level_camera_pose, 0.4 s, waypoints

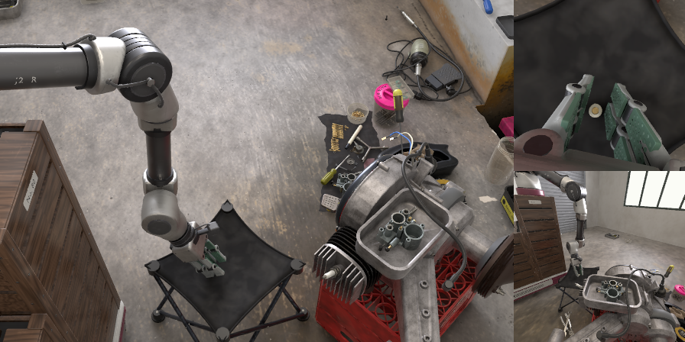R -125 1270 730, 44 90 -2, -8 2 -100, 28. Camera 1564, -1 77 63, 100 1 0
R469818433544590498492502400028

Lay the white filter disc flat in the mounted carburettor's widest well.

R469818432544590498492502400014
